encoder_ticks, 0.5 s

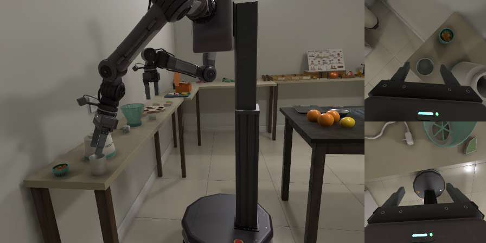R joints 5 -4 -40 107 1 -114 39, 374 30 194, 0 0 -100, 0 -100 0, 110. L joints -7 85 -31 98 -36 -27 134, 393 538 98, 29 28 -92, 70 -72 0, 80. Torso joints 873. Base. Camera -108 1201 383, 26 -93 -26, -97 -25 -6
2109,2001,1593,3263,2056,756,2497,110,1973,3012,1693,3158,1643,1739,3572,80,873,0,0,2048

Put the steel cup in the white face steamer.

2109,2001,1593,3263,2056,757,2497,110,1982,2943,1681,3108,1673,1710,3507,52,873,0,0,2048
